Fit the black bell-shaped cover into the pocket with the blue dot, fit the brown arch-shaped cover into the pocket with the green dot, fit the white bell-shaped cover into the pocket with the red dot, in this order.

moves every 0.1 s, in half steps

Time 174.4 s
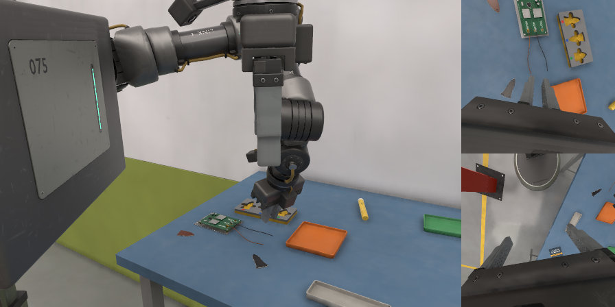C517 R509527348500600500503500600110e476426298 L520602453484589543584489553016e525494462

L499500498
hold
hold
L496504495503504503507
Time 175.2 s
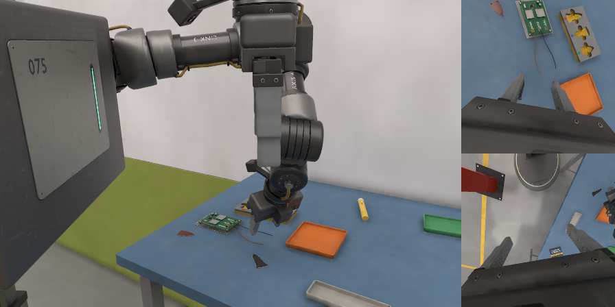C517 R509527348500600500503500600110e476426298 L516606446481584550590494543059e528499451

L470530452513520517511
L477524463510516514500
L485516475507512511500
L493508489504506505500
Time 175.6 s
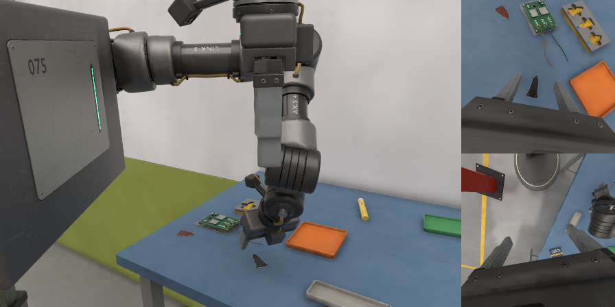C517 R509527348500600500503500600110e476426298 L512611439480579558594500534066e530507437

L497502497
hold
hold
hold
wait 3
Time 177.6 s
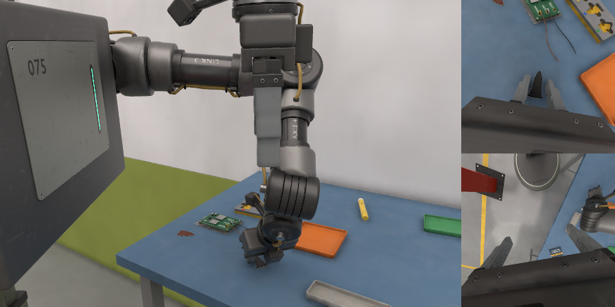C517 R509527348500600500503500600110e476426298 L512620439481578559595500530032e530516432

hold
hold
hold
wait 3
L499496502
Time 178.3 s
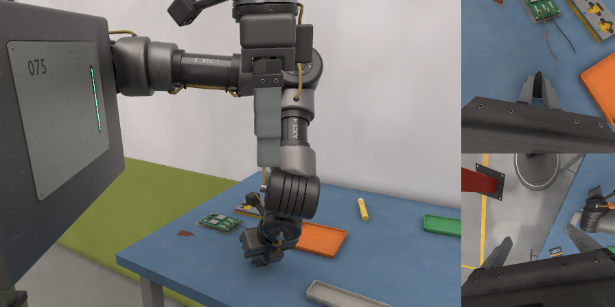C517 R509527348500600500503500600110e476426298 L512620439481579559595500530019e530516432

L499486502
L501470502
L502458501499498498500
L510450506496492495500
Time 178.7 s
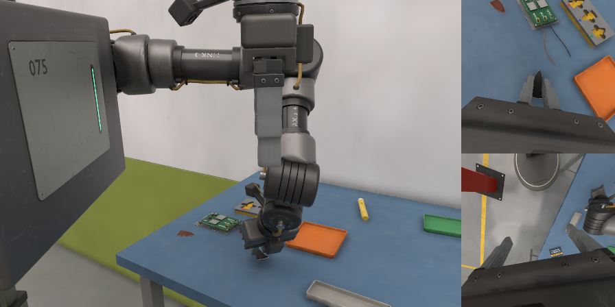C517 R509527348500600500503500600110e476426298 L512614439481579558595499531019e530512434

L523448515493482491500e497442542
L540450526490470486500
L554458537487460483500
L567472548484446479500
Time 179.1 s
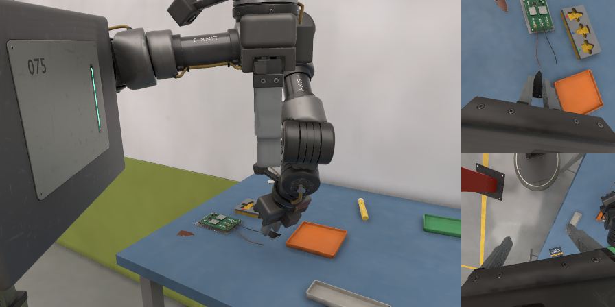C517 R509527348500600500503500600110e476426298 L521604445478585548585493552019e529500447

L573486555482436478500
L572494559482430478500
L564500559482430480500
L552502560484428486500e462520602
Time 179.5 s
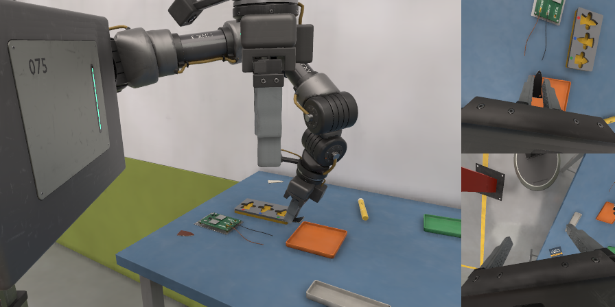C517 R509527348500600500503500600110e476426298 L534603457473593524550492587019e522497470

L541502559483428490500
L528502563484426494500
L516500564483426498500
L500500566484426502500
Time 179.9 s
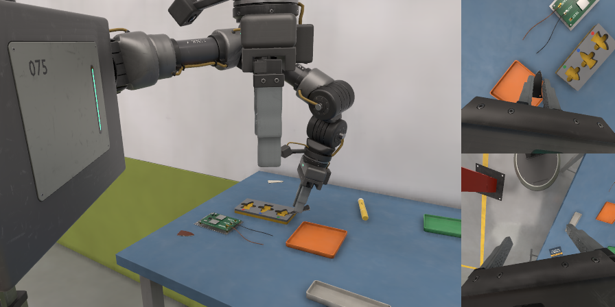C517 R509527348500600500503500600110e476426298 L539604469470595498499502600019e514502488

L487502568485428506500
L475504569487428512500
L463508570486428516500
L451510571485428521500e445524557
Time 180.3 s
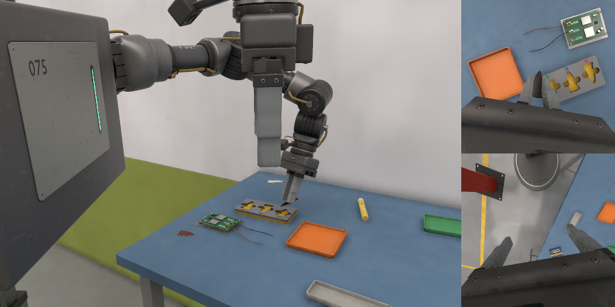C517 R509527348500600500503500600110e476426298 L534605483469591473450509586019e503508501

L445512571485432523500
L442514568486436525500
L442516561488444526500
L453514548490458524500
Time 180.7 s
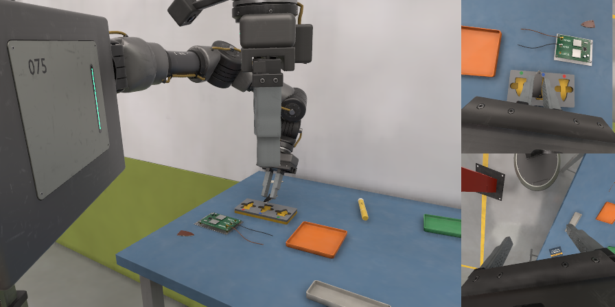C517 R509527348500600500503500600110e476426298 L522608497470582451418504557019e493514510

L466512534492470517500
L481508520496482509500
L490506509499492504500
hold
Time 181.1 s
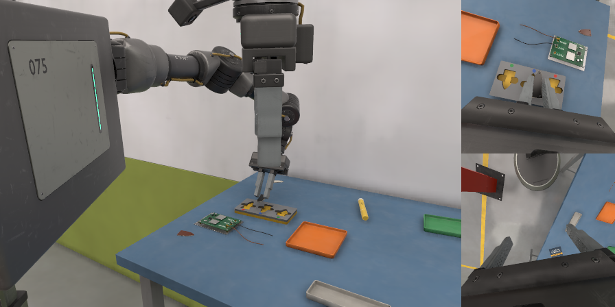C517 R509527348500600500503500600110e476426298 L518609500471579446412501547019e492517510

L498502501501500502500
L500500500
hold
hold
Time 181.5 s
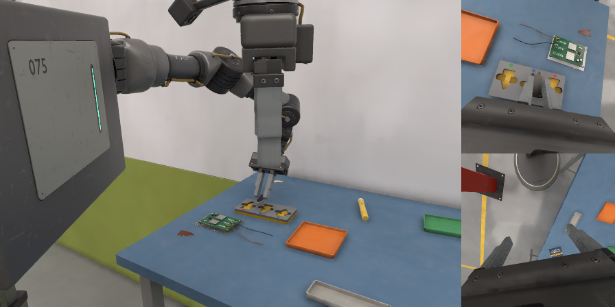C517 R509527348500600500503500600110e476426298 L518609500471579446412500547019e493518510

L505510496500502500500
L511520495500504500500
L515526494500504500500
L515526496500504500500
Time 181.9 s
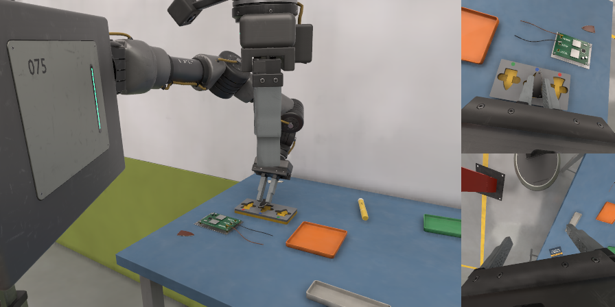C517 R509527348500600500503500600110e476426298 L521613499469579446413500549019e496521507

L510516497
hold
hold
hold
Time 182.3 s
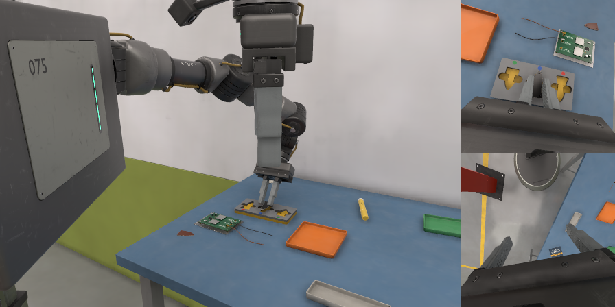C517 R509527348500600500503500600110e476426298 L521615499469579446413500550019e499523504

hold
hold
hold
hold
hold
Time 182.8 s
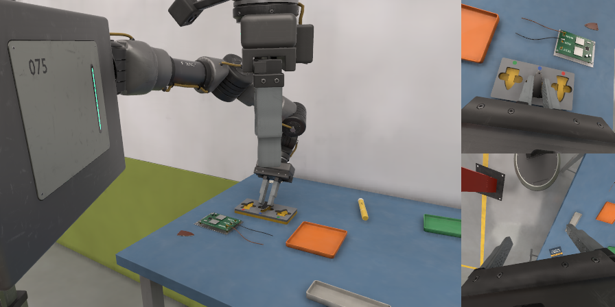C517 R509527348500600500503500600110e476426298 L521615499469579447413500550019e499523504

L500504500
L502510499
L501512498500502500500
L500512500
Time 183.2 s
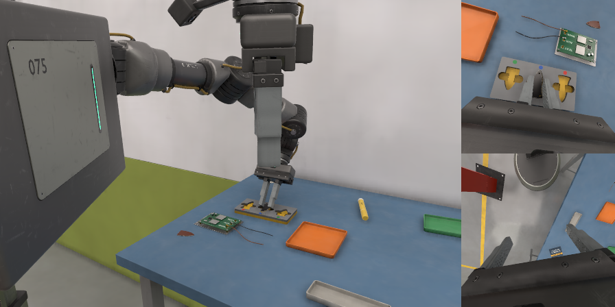C517 R509527348500600500503500600110e476426298 L522617499469579447414500551019e499524503

L498510501
L498510501
hold
L500506500
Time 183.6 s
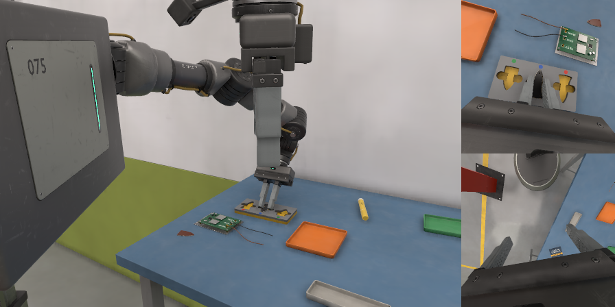C517 R509527348500600500503500600110e476426298 L521618499469579447414500551019e500525502

hold
hold
L500500500
L498496501
hold
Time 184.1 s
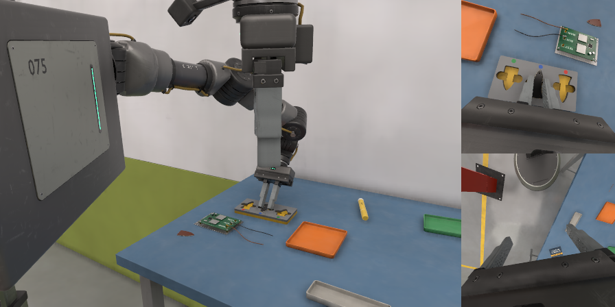C517 R509527348500600500503500600110e476426298 L521618499469579447414500551019e500525503

hold
L498498501
hold
L500500500498500501500
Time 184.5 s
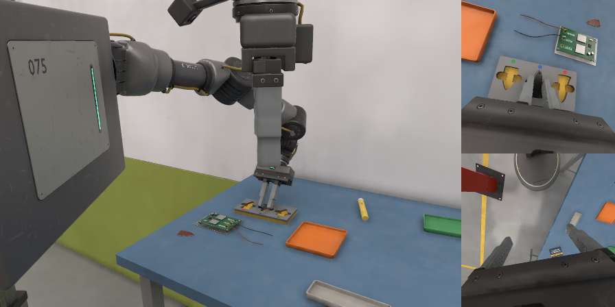C517 R509527348500600500503500600110e476426298 L521617499469579447414500551019e499525503

L500500500
hold
hold
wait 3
L500502500
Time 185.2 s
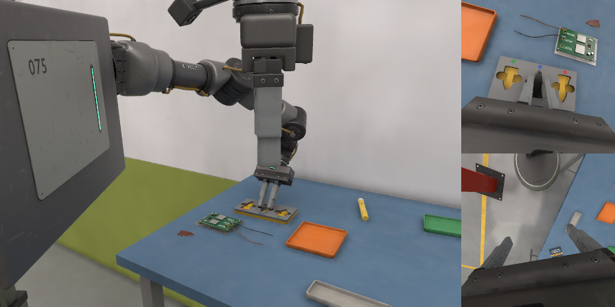C517 R509527348500600500503500600110e476426298 L521617499468578446414500551019e500525503

L500504500
L500506500
L500506500
L498508501
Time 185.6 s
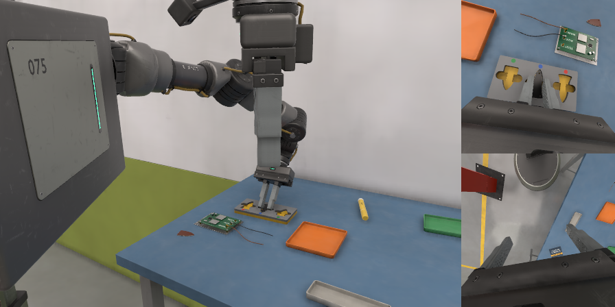C517 R509527348500600500503500600110e476426298 L521618499469578446414500551019e500526502

L498508501
hold
hold
hold
L498504501502500499503
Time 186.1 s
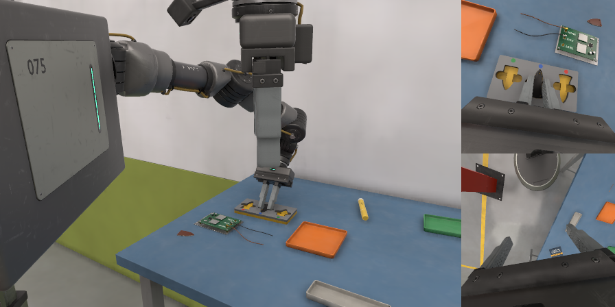C517 R509527348500600500503500600110e476426298 L521618499469578446414500551019e500526502

L498502501
hold
hold
L498500501
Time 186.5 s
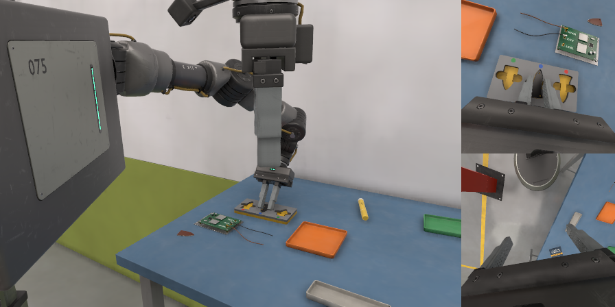C517 R509527348500600500503500600110e476426298 L521618499469578446414500550021e500526503

L498498501
L500492500
L500484500
L500474500
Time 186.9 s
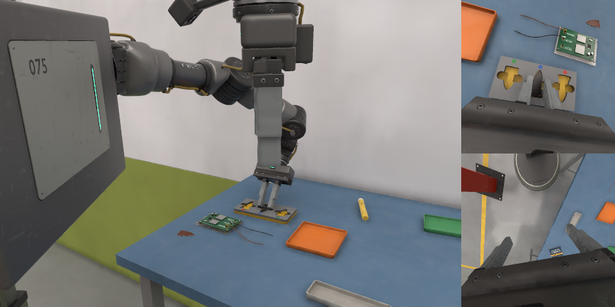C517 R509527348500600500503500600110e476426298 L521616499469579447414500550022e499524503

L500468500
L500478500
L499490498
hold
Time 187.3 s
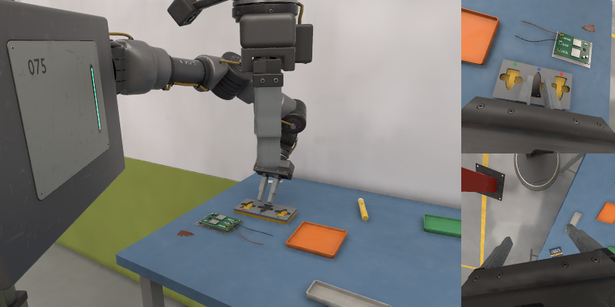C517 R509527348500600500503500600110e476426298 L521613499469579447414500551022e498521505

hold
hold
L500492500
L500484500
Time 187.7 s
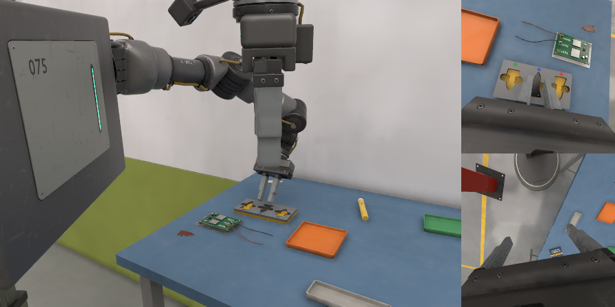C517 R509527348500600500503500600110e476426298 L521612499469579447414500551022e498521505

L500470500
L498462499498500501540
L498458499498500501540e489462511
L500458500500500500540e491464511
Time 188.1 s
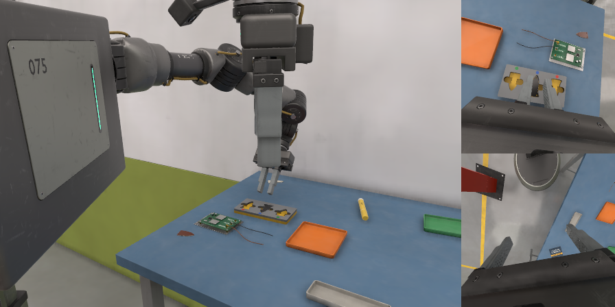C517 R509527348500600500503500600110e476426298 L521604499469578446414500550029e496516507

L500464500500500500540
L498476501500500500530
L499488498
hold
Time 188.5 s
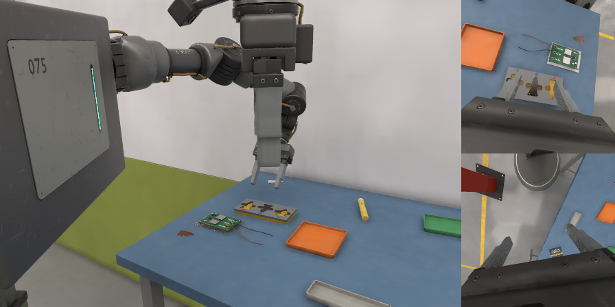C517 R509527348500600500503500600110e476426298 L521600499469578446414501550066e495512509

hold
hold
B500500506
B500500517
B500500529
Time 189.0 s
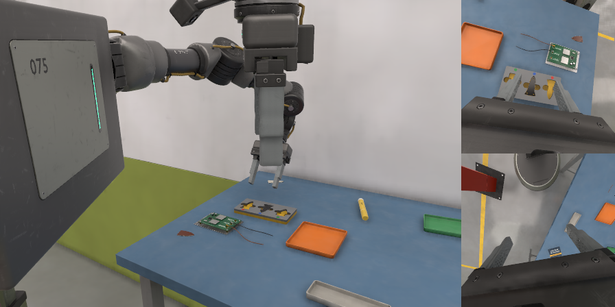C517 R510527350500600500501500600110e478426299 L518600501470578446413500549066e492512510

L497500505 B500500541
B500500551
R499500504 L497500503 B500500559
B500500565
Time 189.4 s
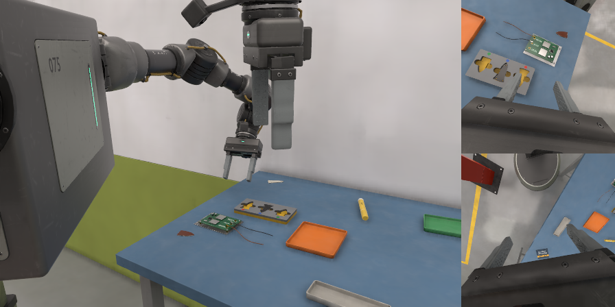C517 R512527365500600500486500599110e488426310 L497600516478578442406500535066e470512520

L498500501 B500500571
B500500575
L498500501 B500500575
B500500577
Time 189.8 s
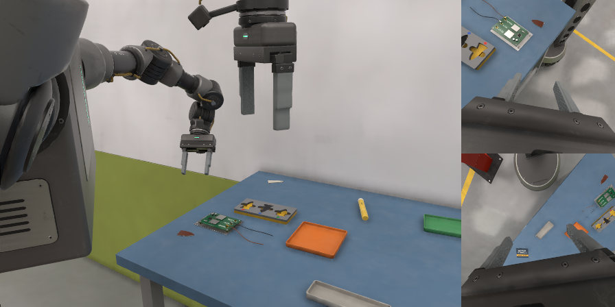C517 R511527387500600500464500593110e500426328 L463600531492578438401500513066e435512529

B500500574
L499498498 B500500570
B500500562
B500500556
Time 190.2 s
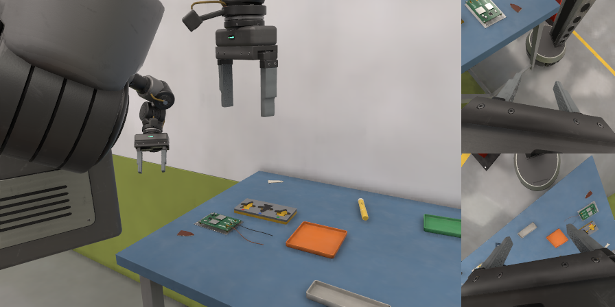C517 R505527407500600500445500584110e507426347 L427600537506578438400501492066e401512529

B500500547
B500500536
R501500498 L504500499 B500500525
B500500513
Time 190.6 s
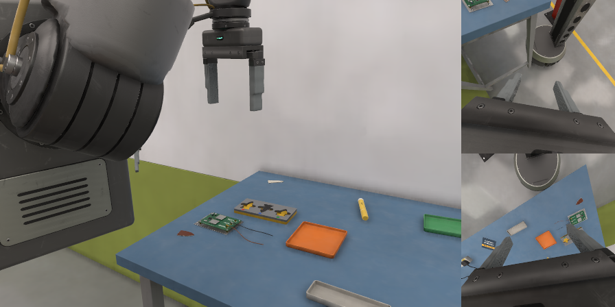C517 R500527417500600500436500577110e509426358 L408600537513578439402501480066e383512527

R503500495 L506498498
hold
hold
hold
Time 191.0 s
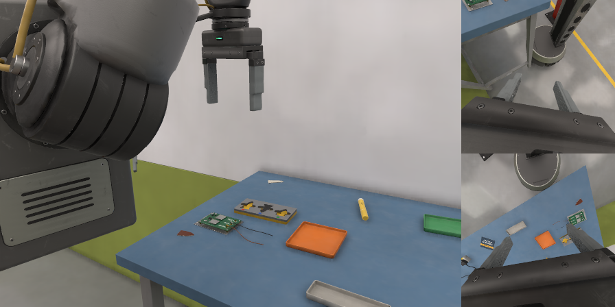C517 R500527417500600500435500576110e510426358 L407600537513578439402500479066e382512526

hold
L499500496501504496500
L501500489504510491500
L500498477505520482500
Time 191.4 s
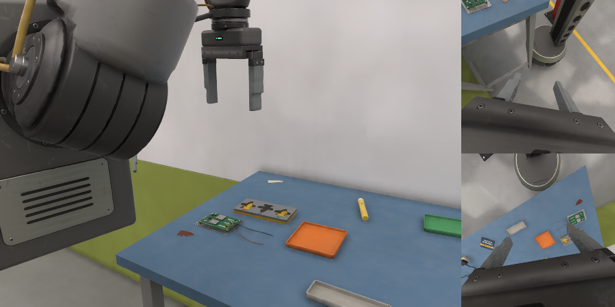C517 R500527417500600500435500576110e510426358 L407600536514578440402503482066e380511526

L499498467509530473500
L499500457512540461500
L499500451515548455500
L502500446516552452500
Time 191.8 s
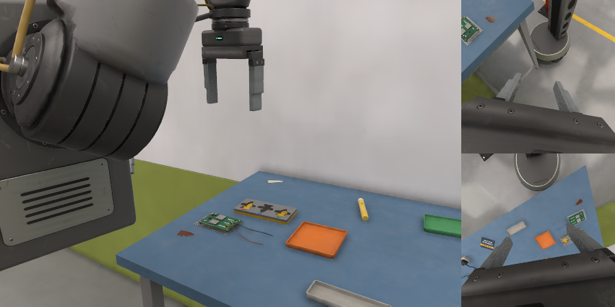C517 R500527417500600500435500576110e510426358 L407600528517580442404527510066e365509524

L503498443518556452500
L503498443520556451500
L504498445520558451500
L504500445520558453500
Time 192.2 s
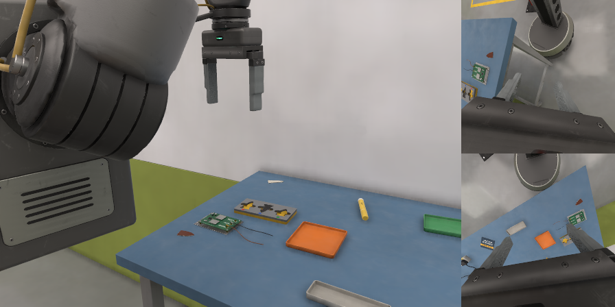C517 R500527417500600500435500576110e510426358 L408600517522581445430552549066e352509520

L506500445522558452500
L508500446522556452500
L509500450525556454500
L512500451525558456500
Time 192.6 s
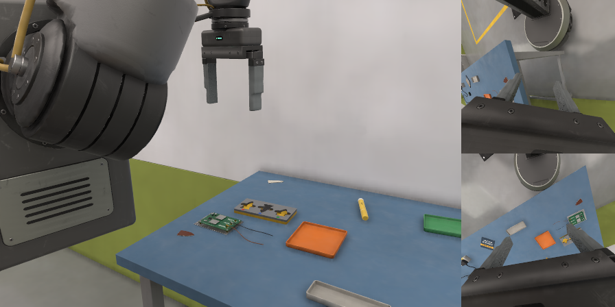C517 R500527417500600500435500576110e510426358 L410600507527582449474557578066e343511516

L513498451525560456500
L514498453525558456500
L516500454528558457500
L519500457530558457500
